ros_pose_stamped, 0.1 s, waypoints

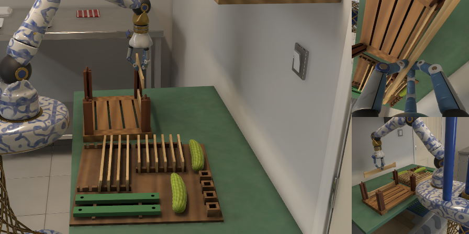R 517 187 237, -1 0 -100, 100 0 -1, 2, tips 0 -12 146, 5 6 143, -5 6 143. Base. Camera 344 -1760 956, 15 89 -43, 99 -15 2
pose: {position: {x: 0.5171, y: 0.1874, z: 0.2368}, orientation: {x: -0.708, y: -0.706, z: 0.006, w: 0.003}}
gripper: {position: 0.0024}
thumb: {thumb_x: 0.0000, thumb_y: -0.0124, thumb_z: 0.1457}
index: {index_x: 0.0048, index_y: 0.0057, index_z: 0.1434}
middle: {middle_x: -0.0054, middle_y: 0.0057, middle_z: 0.1432}
base: {forward: 0.0000, left: 0.0000, turn_left: 0.000}

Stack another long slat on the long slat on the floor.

pose: {position: {x: 0.5265, y: 0.2034, z: 0.2262}, orientation: {x: -0.706, y: -0.708, z: 0.003, w: 0.002}}
gripper: {position: 0.0176}
thumb: {thumb_x: 0.0000, thumb_y: 0.0108, thumb_z: 0.1312}
index: {index_x: -0.0167, index_y: -0.0098, index_z: 0.1238}
middle: {middle_x: 0.0157, middle_y: -0.0100, middle_z: 0.1241}
base: {forward: 0.0000, left: 0.0005, turn_left: 0.000}
